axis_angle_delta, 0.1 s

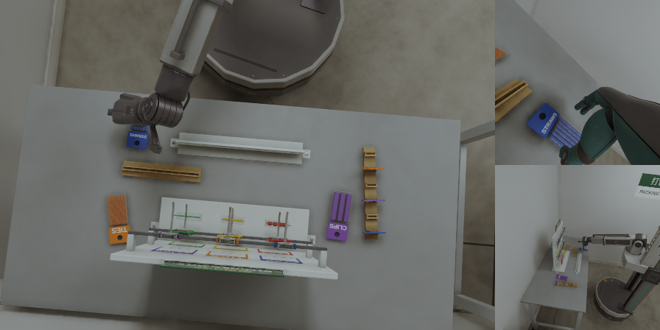R 646 -156 795, -8 -2 -100, 21 -98 0, 69, tips 15 6 122, 24 90 123, 6 89 123, -8 31 79, -18 33 71. Base. Camera 777 204 2066, -9 -3 -99, -34 94 0

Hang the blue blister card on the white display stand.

position: 0.0 0.0 -0.2; gripper: 6.9; thumb: 0.0 0.0 0.0; index: 0.0 0.0 0.0; middle: 0.0 0.0 0.0; ring: -0.1 0.0 -0.1; little: 0.1 -0.1 0.0
base: 0.0 0.0 0.0
